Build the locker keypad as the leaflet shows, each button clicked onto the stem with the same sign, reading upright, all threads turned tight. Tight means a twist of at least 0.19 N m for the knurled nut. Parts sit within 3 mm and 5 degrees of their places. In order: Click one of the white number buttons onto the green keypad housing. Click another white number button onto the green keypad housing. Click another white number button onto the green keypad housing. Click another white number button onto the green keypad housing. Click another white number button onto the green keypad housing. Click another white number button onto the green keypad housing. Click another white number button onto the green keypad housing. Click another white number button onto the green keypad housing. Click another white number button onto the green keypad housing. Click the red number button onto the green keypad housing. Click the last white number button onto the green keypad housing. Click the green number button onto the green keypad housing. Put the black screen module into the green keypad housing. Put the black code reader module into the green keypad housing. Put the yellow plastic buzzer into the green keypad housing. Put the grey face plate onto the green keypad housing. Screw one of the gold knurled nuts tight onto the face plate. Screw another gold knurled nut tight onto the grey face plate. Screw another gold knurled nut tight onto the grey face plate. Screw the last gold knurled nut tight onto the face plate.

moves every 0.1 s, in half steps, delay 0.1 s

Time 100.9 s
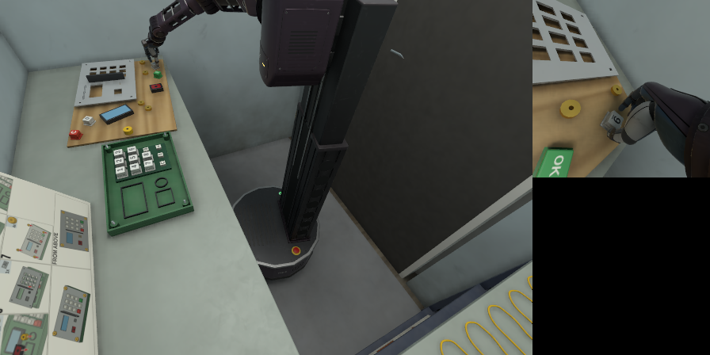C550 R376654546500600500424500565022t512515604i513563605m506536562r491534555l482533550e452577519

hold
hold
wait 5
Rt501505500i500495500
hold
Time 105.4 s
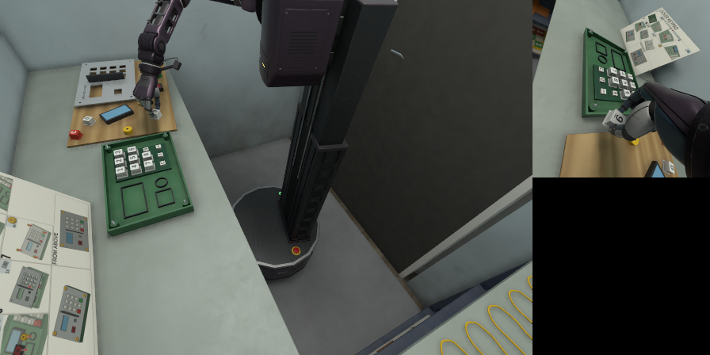C550 R414637430500600500477500403011t513523604i512555605m506537553r492534548l482534544e440562507

hold
hold
hold
R502502499
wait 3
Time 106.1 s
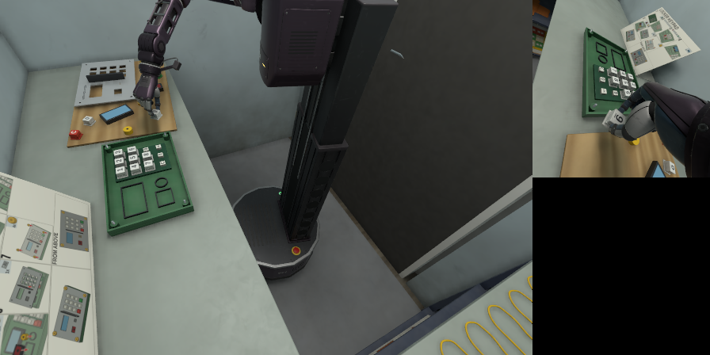C550 R414637430500600500477500403011t513523604i512555605m506537553r492534548l482534544e440562507

B500500501
B500496507
B501489518
B502481532
R499500502 B503474545
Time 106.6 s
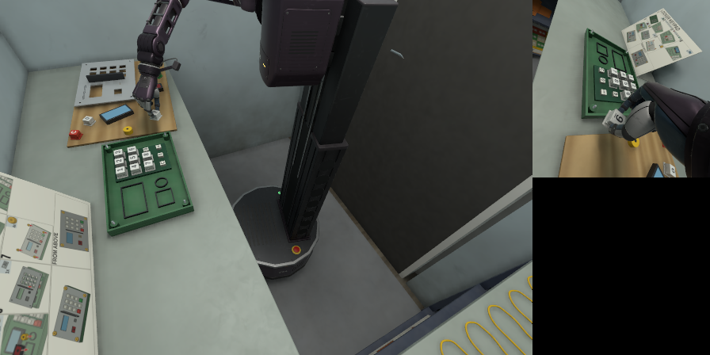C550 R413637428500600500480500402011t513523604i512555605m506537553r492534548l482534544e436562506

B504467557
B505461567
B505458573
B506456577
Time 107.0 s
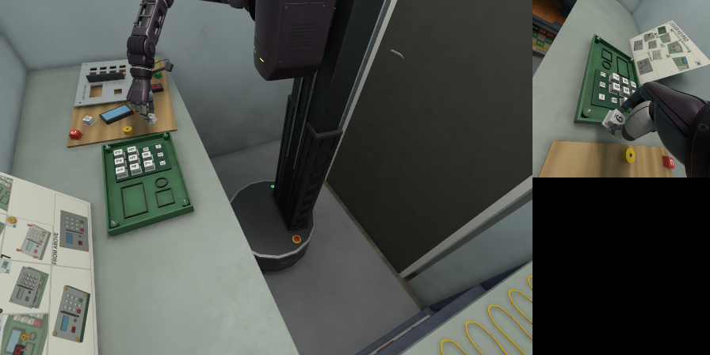C550 R410637422500600500497500400011t513523604i512555605m506537553r492534548l482534544e419562502

B507453581
B507454579
B506455577
B505459571
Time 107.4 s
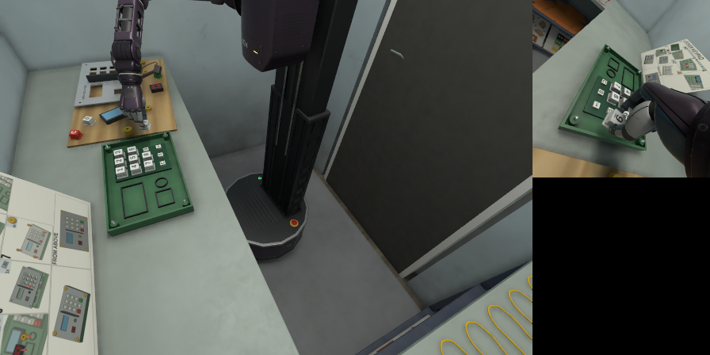C550 R408637413500600500519500402011t513523604i512555605m506537553r492534548l482534544e399562492

B505463564
B504470553
B503476541
B501484528
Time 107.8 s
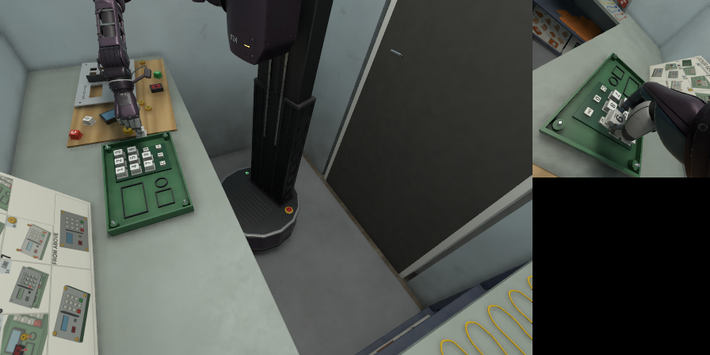C550 R408637405500600500536500407011t513523604i512555605m506537553r492534548l482534544e386562482

B501492514
hold
hold
hold
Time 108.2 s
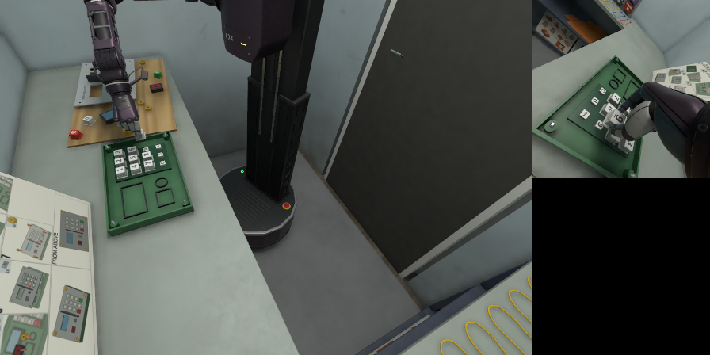C550 R409637404500600500540500408011t513523604i512555605m506537553r492534548l482534544e384562481

hold
R504520499500498500500
R507540494
R506554492
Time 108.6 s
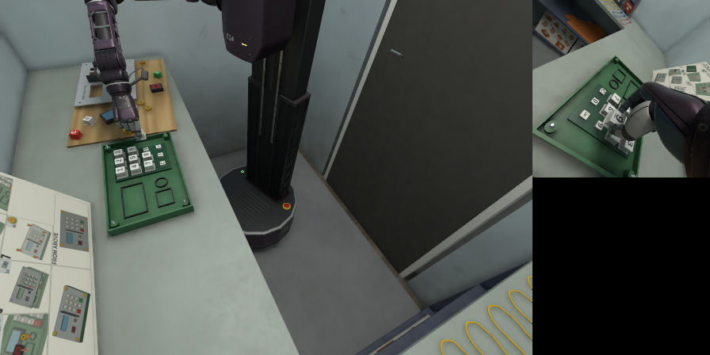C550 R409638404500600500540500408011t513523604i512555605m506537553r492534548l482534543e384562481

R503548495
R502534499498500501500
R502518501
hold
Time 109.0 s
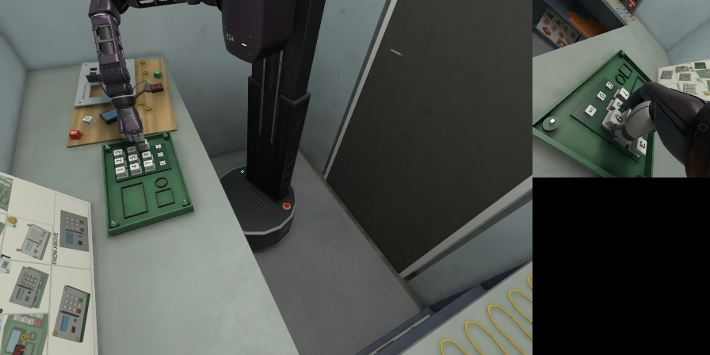C550 R409647403500600500540500408011t513523604i512555605m506537553r492534548l482534543e385568478

hold
R504500499
hold
hold
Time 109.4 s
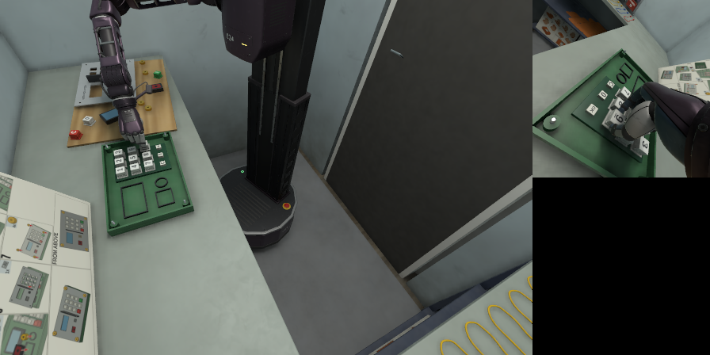C550 R409648403500600500540500409011t513523604i512555605m506537553r492534548l482534543e385569477

hold
R502500501499498498500
R502502501501498498500
R502504499
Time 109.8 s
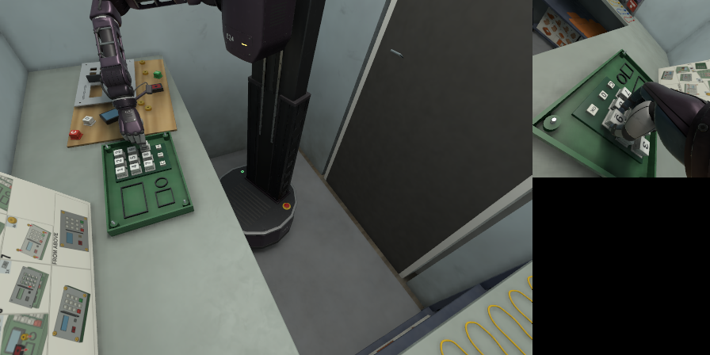C550 R409649403501600500541499409011t513523604i512555605m506537553r492534548l482534544e385569478

R502508499
R502510499
R502512501
R504514501
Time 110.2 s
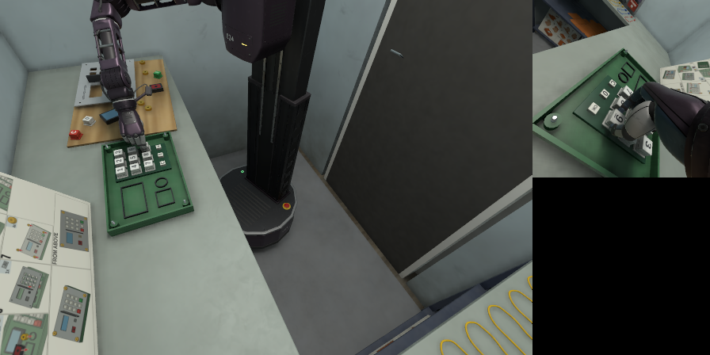C550 R409651403501600500541500409011t513523604i512555605m506537553r492534548l482534543e386570477

R504514499
R502512499
R502512499
hold
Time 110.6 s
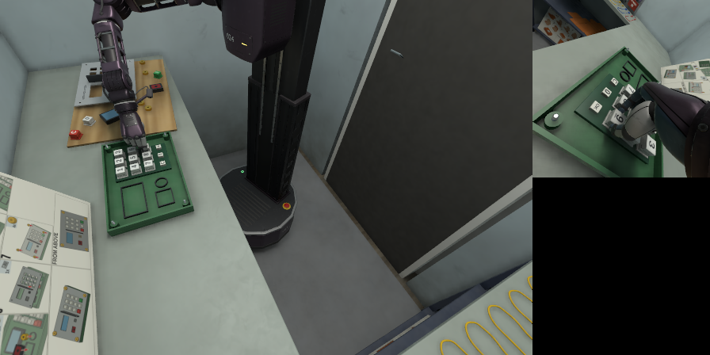C550 R409652403501600500541499409011t512523604i513555605m506537553r492534548l482534544e386572477

hold
R502506499t501511497i502489497r500501500l500501499
R502502501t500504499i500496499l500501500
R501498502t500499500i500501500r500499500l500500501
R501492502t500497500i500503500r500499500l500499501e498488501
R500470500t500496500i500504500l500499500
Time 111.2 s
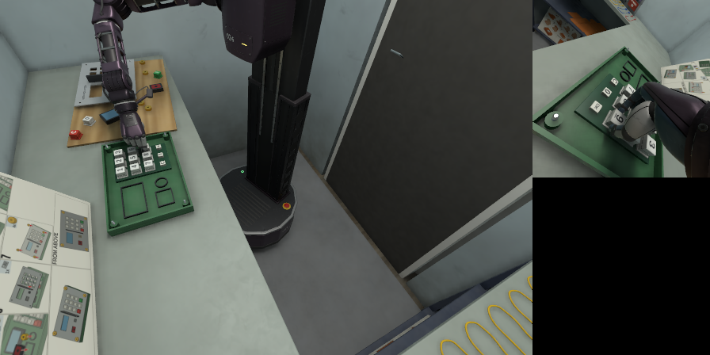C550 R409652403501600500541500409012t512522604i512556605m506537553r492535548l482535543e386572477

R496444501i500502500
R471426508500506500500t500499500i500502500m500500501r500500501l501500500
R438426517501510502500m500499505r500500503l501499503
R405450524501516502500m500500505r500499503
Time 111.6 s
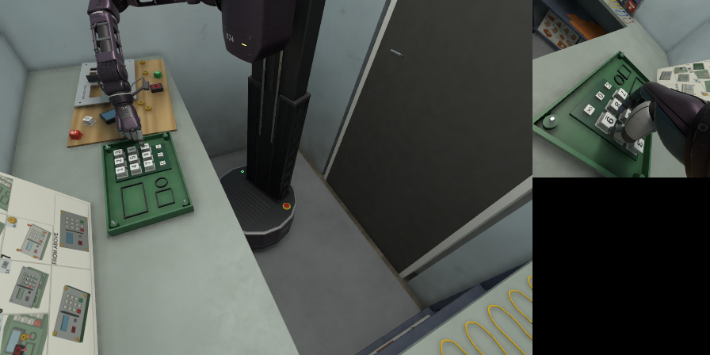C550 R405641404501600500539500408018t512518604i512559605m506537553r492534548l482534544e384564483

R387478527500518500500m499500505r500500505
R378498530500520500500m499500505l500500503
R373500529500520500500m500500502e502514529
R376500530501520502500m500500502r500500502l500500502e502510514
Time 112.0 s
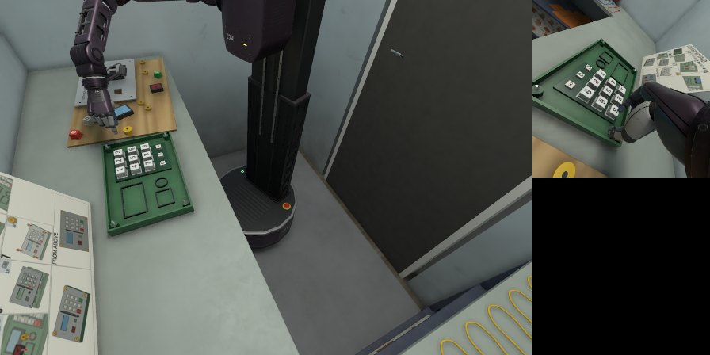C550 R386637409501600500529500404017t512518604i513560605m505537559r492533553l482533547e384566490

R376498530501522502500m500500502r500500502l500500502
R379500529501522502500
R381500529501520502500
R401500523501516502500
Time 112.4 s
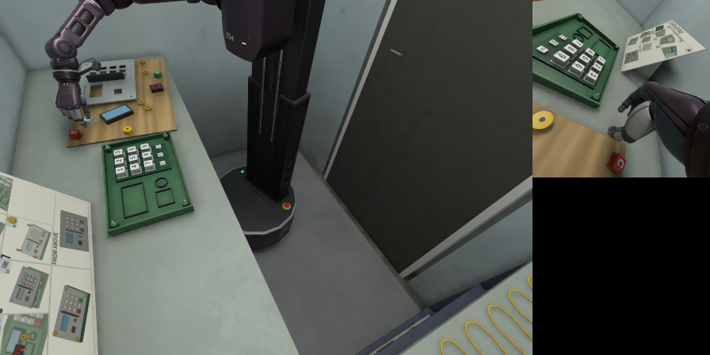C550 R362637415501600500516500401017t512518604i513560605m505536562r492534555l482533550e385569491

R424498519501512502500
R455498510501508502500
R477498506
R492498502501502502500
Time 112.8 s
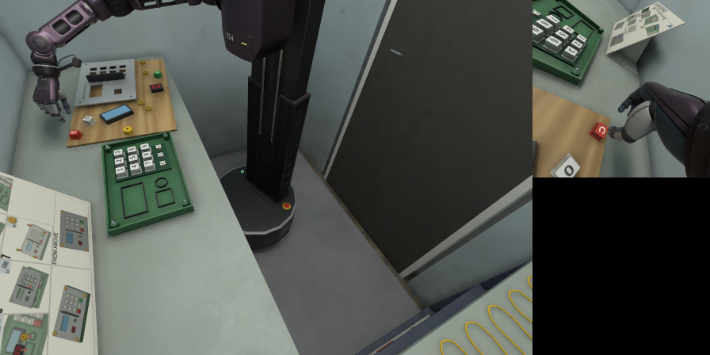C550 R345637419501600500506500400017t512518604i513560605m505536562r492534555l482533550e385572486

R500498500501502502500
hold
hold
hold
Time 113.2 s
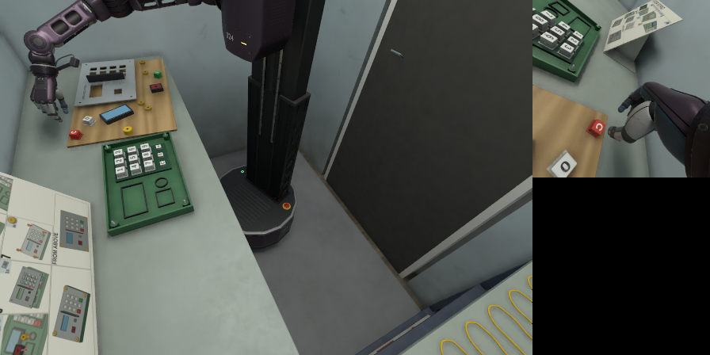C550 R344637419500600500506500400017t512518604i513560605m505536562r492534555l482533550e385572485

R502518501t500497500i500503500
R502538501
R504560499500502500500
R503566497
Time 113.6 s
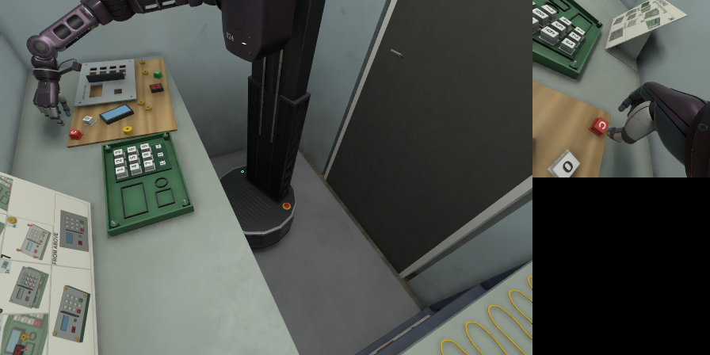C550 R344643419500600500505500400021t512516604i513563605m505537562r492534555l482533550e386576483

R504562499
R502550501e512536482
R502534501
R502518499
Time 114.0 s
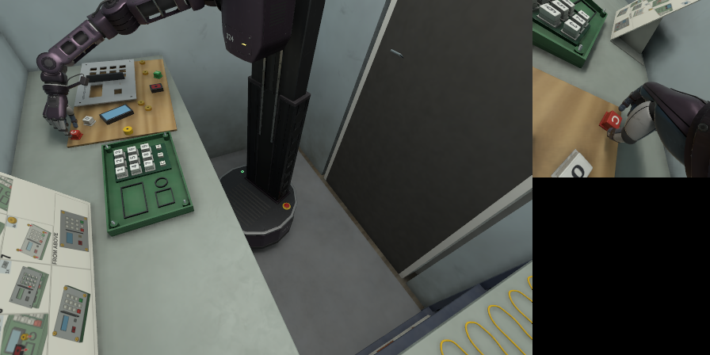C550 R344654419500600500505500400022t512516604i513563605m505537562r492534555l482533550e388584479

hold
hold
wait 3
Rt500506500i500494500
hold
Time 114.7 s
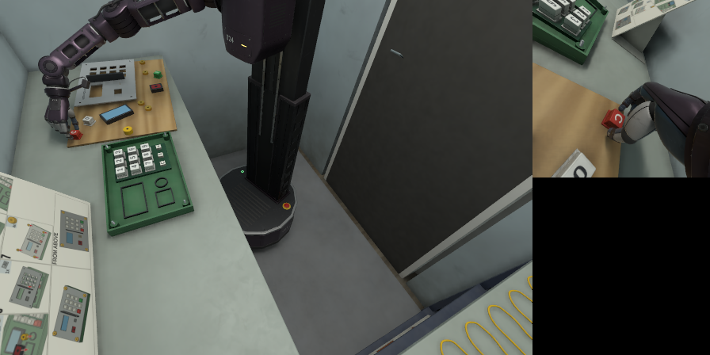C550 R344655419500600500505500400021t512516604i513563605m505537562r492534555l482533550e389585478

Ri500494500
Rt500504500i500494500
Rt500504500i500494500
Rt500501500i500498500
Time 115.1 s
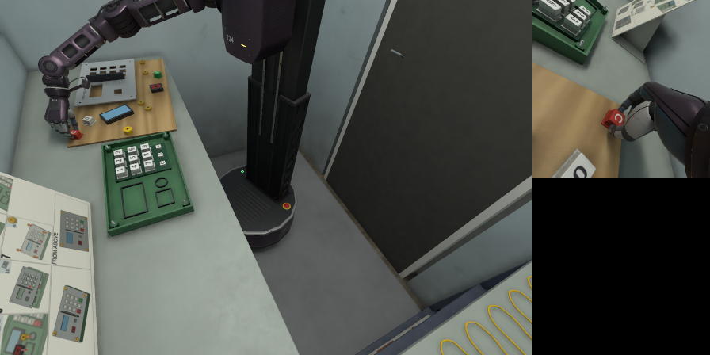C550 R344655419500600500505500400013t512521605i513557606m505537562r492534555l482533550e389585478

Rt501506499i501493498m500500499r500500499l500500499
Rt501512497i502488496m500500497r500500497l501500498
Rt501515496i502485495
Rt501515495m500500497l501500498
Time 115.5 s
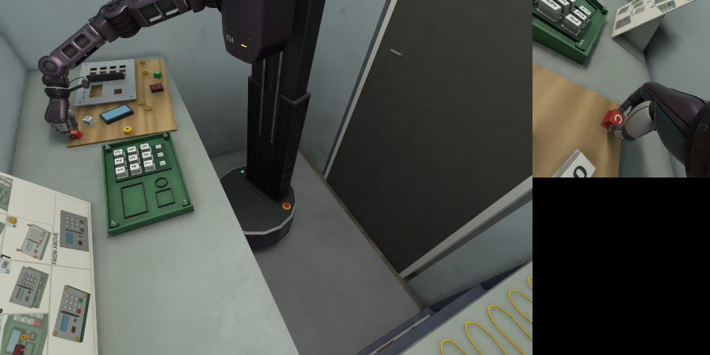C550 R344655419500600500505500400011t512522605i513554605m505537560r492534553l482533548e389585478

R504484501t502517495i502485495m500500497r500500498l500500498
R504456501r500500498
R515424496m500500497r500500498l500500498
R539404485501496502500
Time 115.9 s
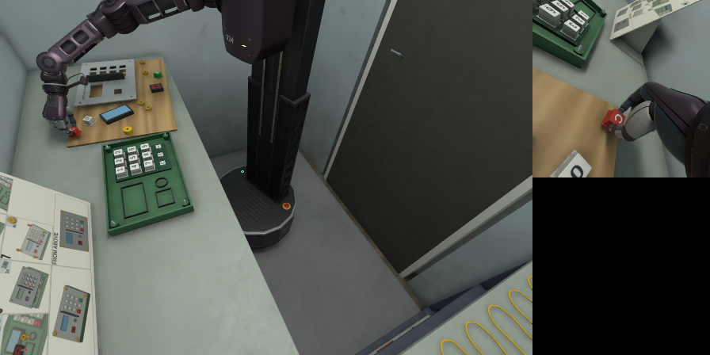C550 R344648418500600500505500400011t512522604i513554605m505537557r492534551l482533546e387580483

R575418473500490500500t501516495m500500498r500500498l500501498
R608452462500486500500m500500498r500500498e490452530
R629484456499484498500e496464514
R636496452499482498500
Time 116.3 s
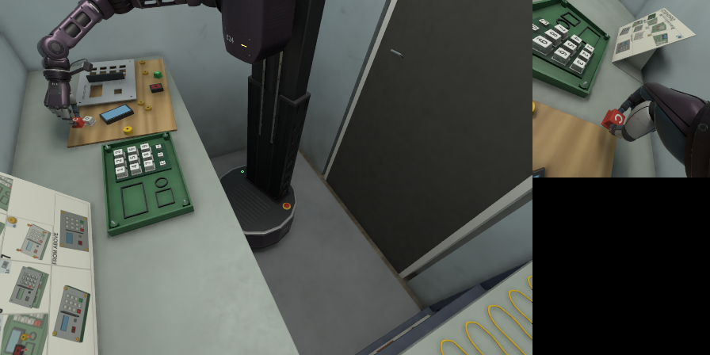C550 R362637412499600500512500401011t512522604i513555605m505537554r492533549l482534544e384569490

R636498452499482498500m500501498r500501499l500501499
R636500452500482500500
R634498452500482500500e500480456
R636498452500482500500e503478443
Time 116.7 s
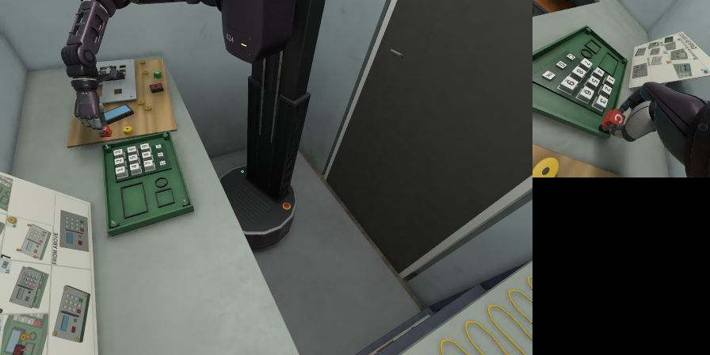C550 R388637402499600500524500403011t512522604i513555605m505538553r492534548l482535544e384565484

R634498452499482498500r499501499l500500499e507480434
R636500452499484498500e513490426
R632504453500484500500
R626514454500484500500
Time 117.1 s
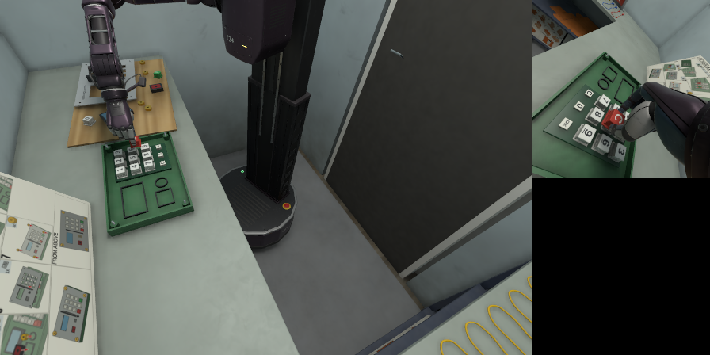C550 R410637394499600500534500406011t512522604i513555605m505538552r491535547l482535543e385563474

R601534466500488500500
R557550482
R517552495
R502538501
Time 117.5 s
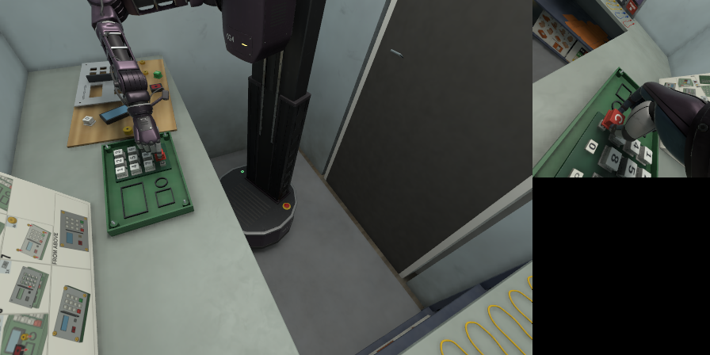C550 R426646388499600500540500408011t512522604i513555605m505538552r491535547l482535543e390571462

R502520499
hold
R502502499500498500500
hold
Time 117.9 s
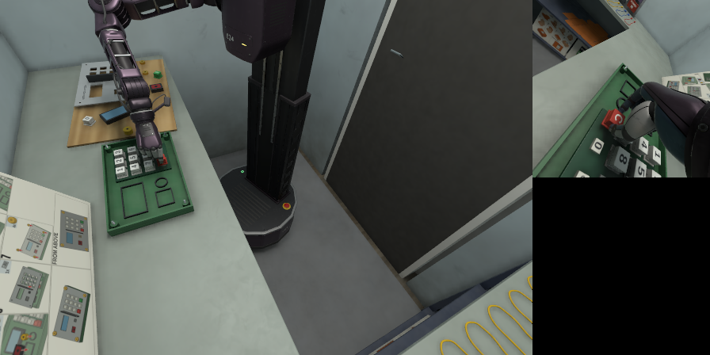C550 R426648388499600500540500409011t512522604i513555605m505538552r491535547l482535543e390573461

R501498502500500500500
hold
hold
R504500499
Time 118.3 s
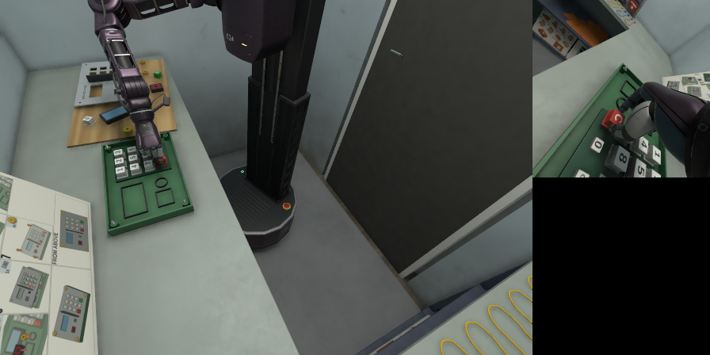C550 R426648388500600500540500409011t512522604i513555605m505538552r491535547l482535543e390572462

hold
hold
R502500501501500498500
R502502501502502493500
R502506501
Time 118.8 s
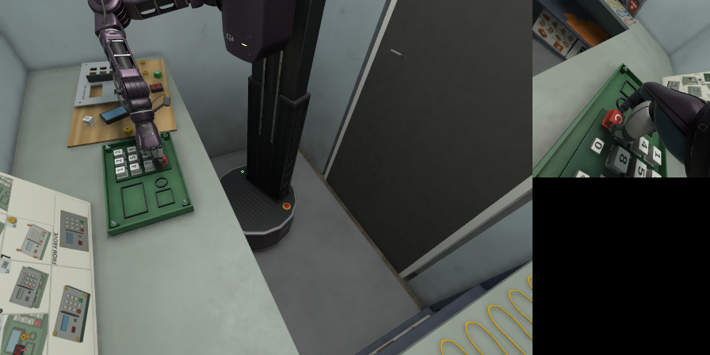C550 R426648388501600500540500408011t512522604i513555605m505538552r491535547l482535543e390572461

R502508499
R502512499
R502512499
R504514501
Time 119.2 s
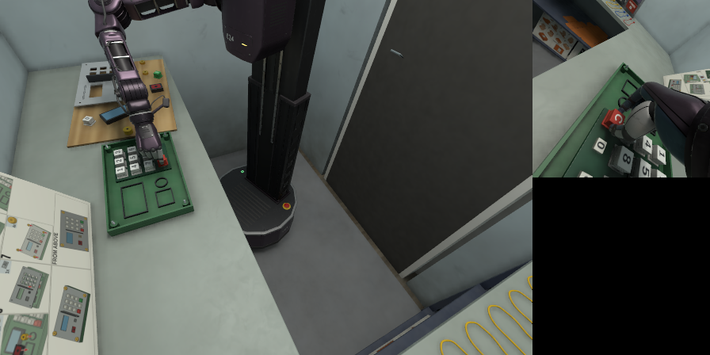C550 R426650388503600501540500408011t512522604i513555605m505538552r491535547l482535543e391574461

R504514501
R502512499
R502512499
hold
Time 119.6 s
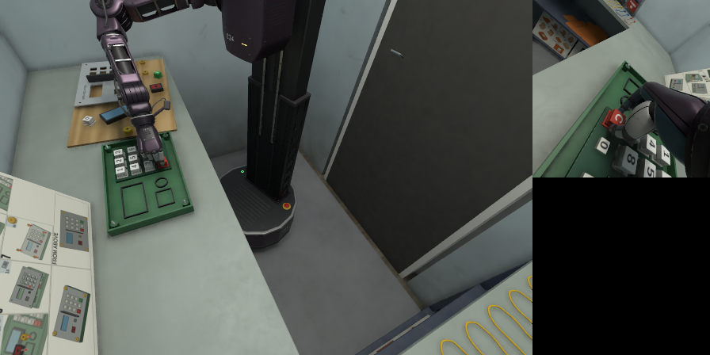C550 R426652388503600500540499408011t512522604i513554605m505538552r491535547l482535543e391575461

R502510501
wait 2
R502506499t501508498i501493498
R504502499500500500500t500499500i500499500
R504500499t500498500i500502500
R502494499t500497500i500504500
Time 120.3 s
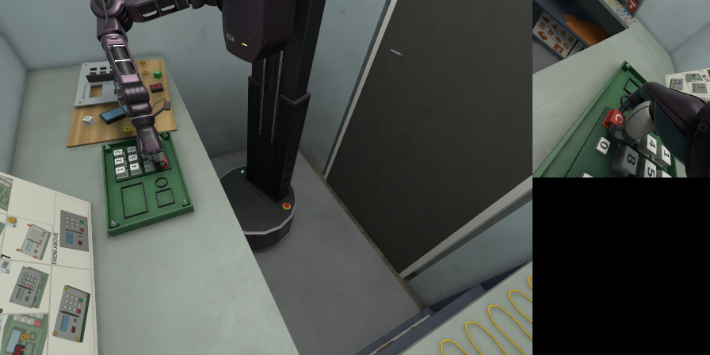C550 R427652388502600500540499408013t512520604i513555605m505538552r491535547l482535543e391575461

R502470499i500503500e494474500
R497442503
R474424520500506500500t500501500i500502500m500499502r500500501l500500501
R444426538501512502500t501501500m500499505r500499503l500499503
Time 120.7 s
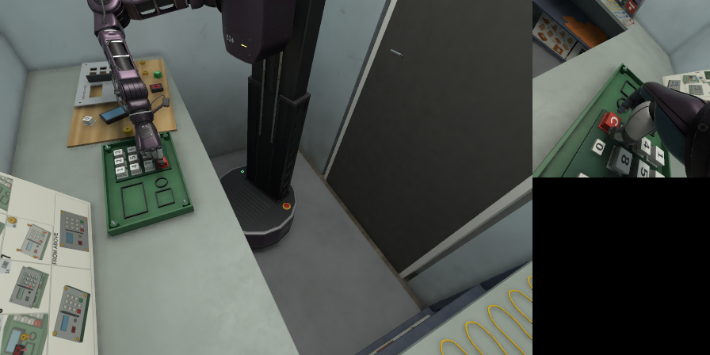C550 R426645388503600500539499408017t512518604i513558605m505538552r491535547l482535543e389568463

R414450555501518502500m500499507
R400478565501522502500i500501500m500499506r500499506l501499504
R393498569500524500500m500500505l500500503e485486587
R391500570500524500500m500500502
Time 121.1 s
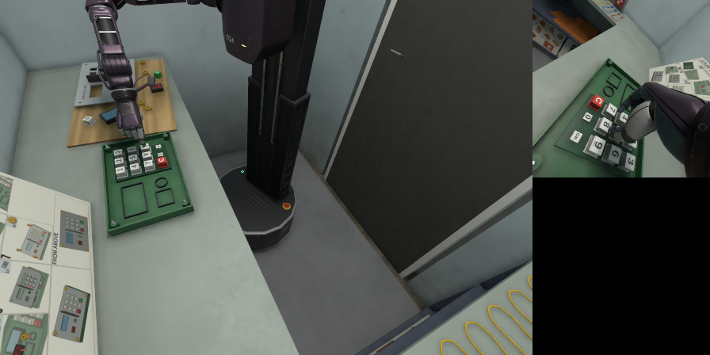C550 R409637399502600500527499404016t512519604i513560605m505536560r491534552l482534547e384563481

R390500568501524502500m500500502r500500502l500500501
R393500569502524501500m500500501l500500501
R393500569502524501500r500500501
R391500570501524502500
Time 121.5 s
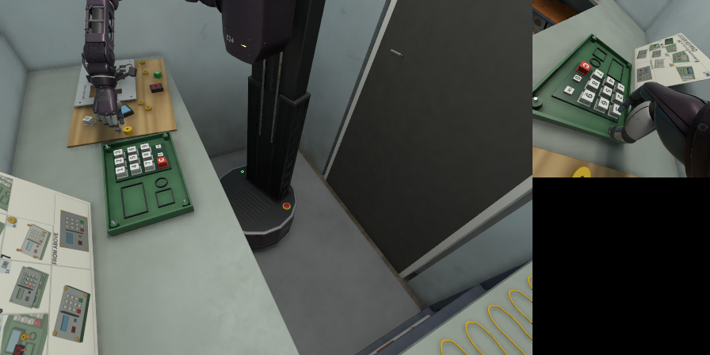C550 R387637413501600500511500401016t512519604i513560605m505536562r491534555l481534548e384562496

R390500568501524502500l501500501
R388498568501524502500e510506549
R390498568501524502500e509504539
R394498567501522502500l500499500
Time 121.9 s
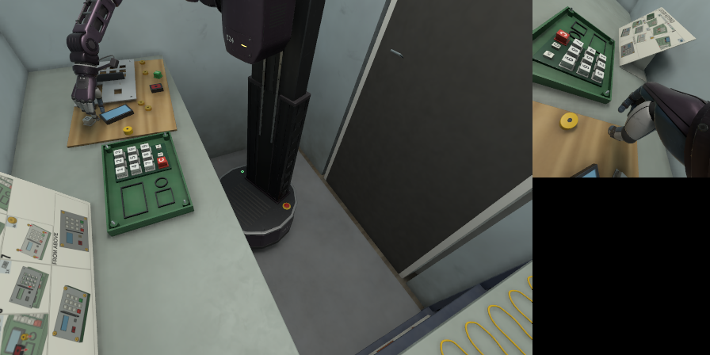C550 R365637427501600500495500400016t512519604i513560605m506536562r491534555l482534549e386564506

R414502555501518502500
R435498541501514502500l500499501
R459498526501510502500
R479498514
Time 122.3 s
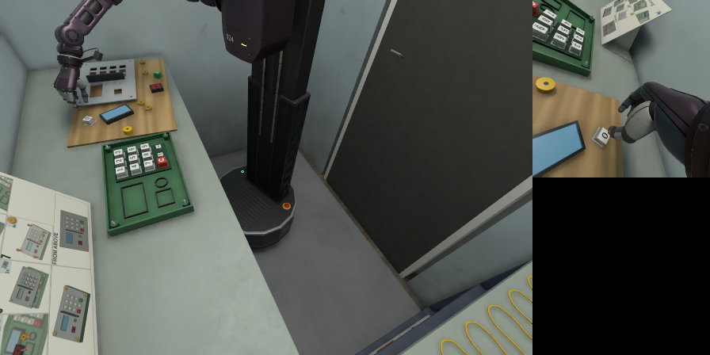C550 R349637437500600500484500401016t512519604i513560605m506536562r491534555l482533550e387566509

hold
hold
hold
hold
hold
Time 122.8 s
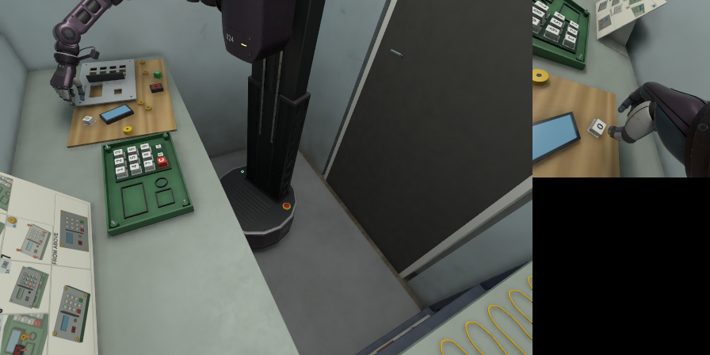C550 R347637438500600500483500402016t512519604i513560605m506536562r491534555l482533550e387566509

hold
R503498497
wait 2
R502498499500502500500
hold
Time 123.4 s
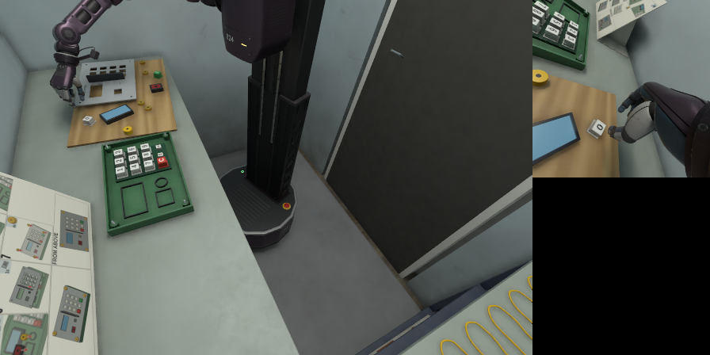C550 R347637438500600500483500402016t512519604i513560605m506536562r491534555l482533550e387566509

R502502501t500496500i500503500
R502518501
R502536499
R501554498
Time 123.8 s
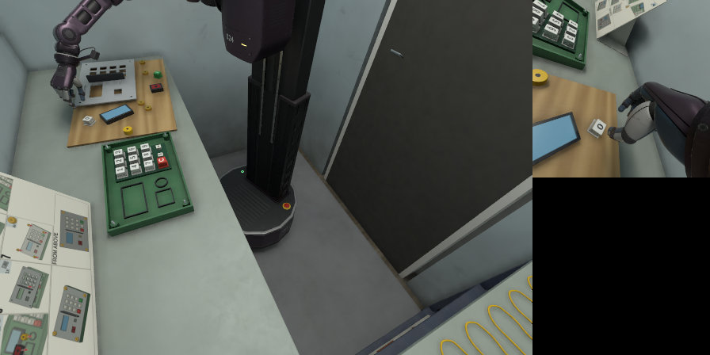C550 R347638438500600500482500402020t512517604i513562605m505536562r491534555l482533550e387567508

R502566499
R502562501
R502548501
R504530499
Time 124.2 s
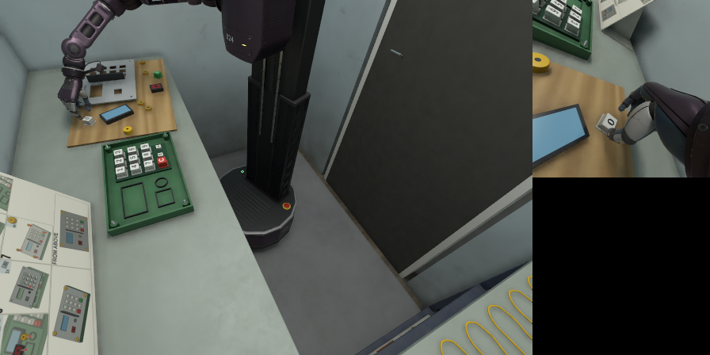C550 R347651438500600500482500402022t512515604i513563605m505536562r491534555l482533550e387575504

R504518499
Re495500491
R502502499
hold
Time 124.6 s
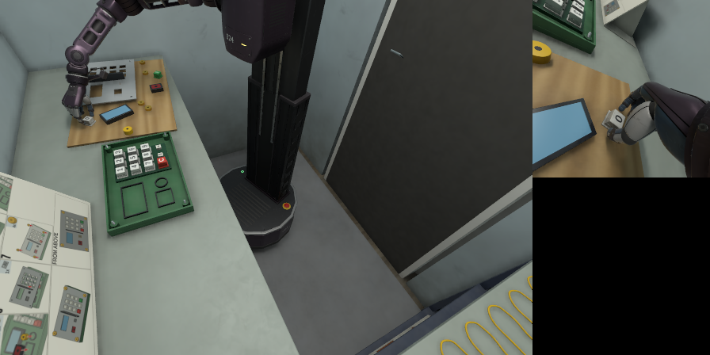C550 R347655438500600500482500402022t512515604i513563605m505536562r491534555l482533550e387576503

hold
hold
Rt500505500i500495500
hold
hold
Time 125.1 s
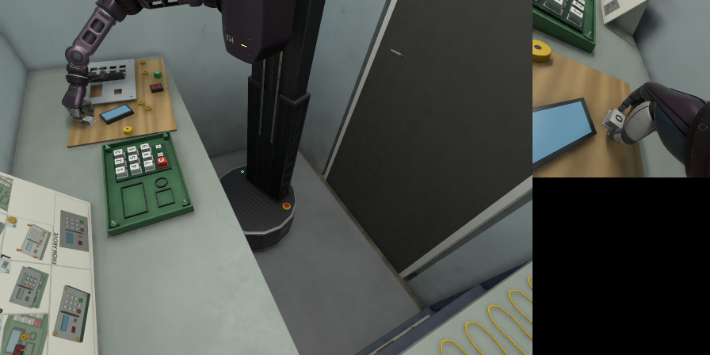C550 R347655438500600500482500402017t512519604i513560605m505536562r491534555l482533550e387576503

Rt500503500i500495500
Rt500503500
Ri500495500
Rt500499500i500499500
Rt501505499i501493498m500500499r500500499l501500499
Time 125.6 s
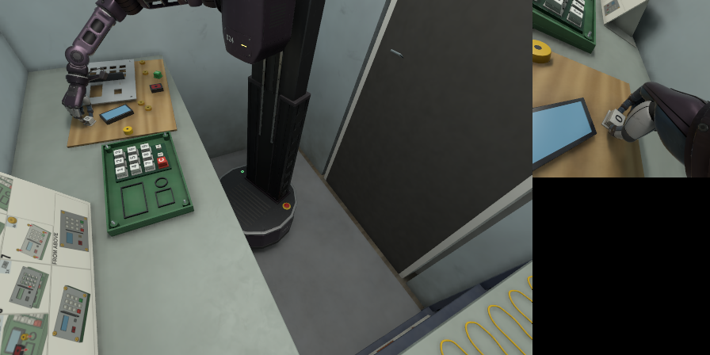C550 R347655438500600500482500402013t512521604i513556606m506536562r491534555l482533550e387576503

Rt501511497i502488496m500500497r500500497l501500498
Rt501515496i502486495
R502482499i502488496m500500497l501500498
R502456499t501515496i502487496m500500497r500500498l501500498
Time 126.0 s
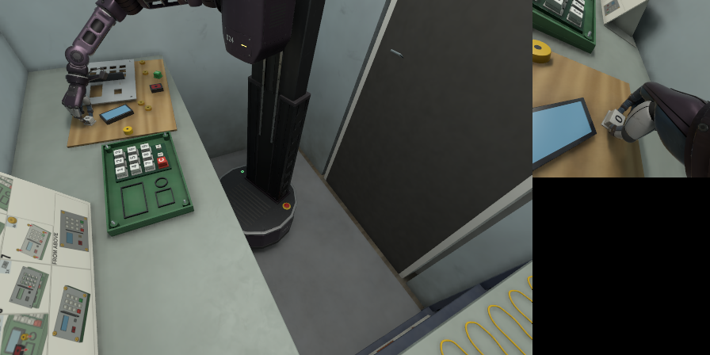C550 R347654438500600500482500402011t513521604i513554605m506536559r492534553l483533548e387575503

R515426494502498499500r500500498
R537406484502494499500m500500497r500500498l500500498
R568416467500486500500
R598450450500478500500m500500497r500500498l500500498
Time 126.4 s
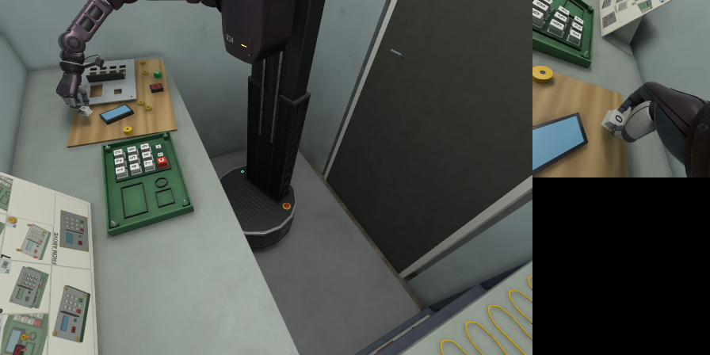C550 R351641436500600500484500401011t512522604i513554605m506536556r492534551l483533546e386568507

R616484441500474500500e493478481
R623498435500472500500
R625498434499472498500m500501499r500501498l500501499
R625498434501472498500
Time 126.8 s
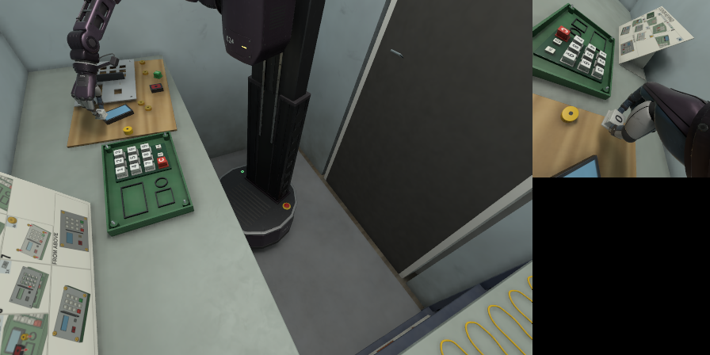C550 R375637423499600500504500400011t512522604i513554605m506537553r492534549l482533544e385562503

R627498436499472498500
R625498436500472500500
R624500437500472500500e497496422
R624500437500472500500r500501499l500501499
